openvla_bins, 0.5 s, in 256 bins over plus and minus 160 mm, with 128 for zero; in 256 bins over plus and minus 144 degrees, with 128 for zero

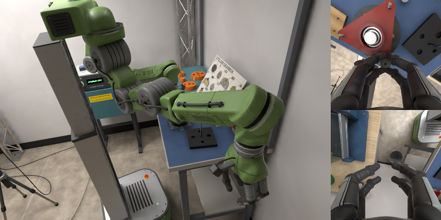R 192 206 519, 11 82 56, -38 -48 79, 25, tips 18 -20 146, 18 21 146, -18 21 146, -18 -20 147. L 51 13 1122, 11 83 55, 65 36 -67, 0, tips 19 6 146, 18 -6 146, -18 -5 146, -18 3 145. Base. Camera 759, -11 -82 -56

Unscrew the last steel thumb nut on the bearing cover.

128 128 128 128 128 128 50 128 128 128 128 128 128 128 128 128 128 128 128 128 128 128 122 83 97 0 128 128 128 128 128 128 128 128 128 128 128 128 128 128 128
